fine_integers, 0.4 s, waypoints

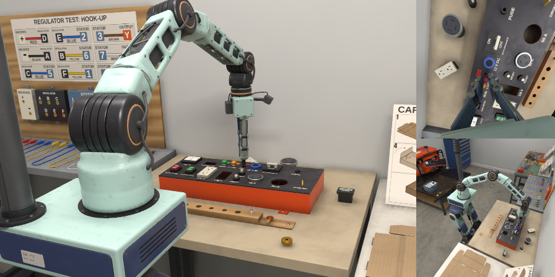R 670 4 115, 0 1 -100, -86 -50 0, 15. Base. Camera -578 -494 560, 86 43 -28, 43 -90 -6
66961,366,11463,-27189,15659,73,1506,0,0,0

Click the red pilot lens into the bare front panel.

66956,344,10401,-27185,15655,66,725,3,6,-1
